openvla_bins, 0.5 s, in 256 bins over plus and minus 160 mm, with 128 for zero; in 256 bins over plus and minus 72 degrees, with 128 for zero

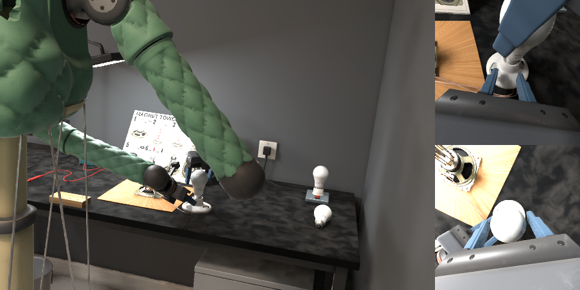R -71 130 1768, -18 83 52, 91 -7 42, 80. L -108 209 1752, 50 47 73, 73 22 -65, 40. Base. Camera 659, 8 -97 -23

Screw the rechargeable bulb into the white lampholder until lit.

129 127 126 102 119 116 185 131 129 131 128 128 128 92 128 128 128
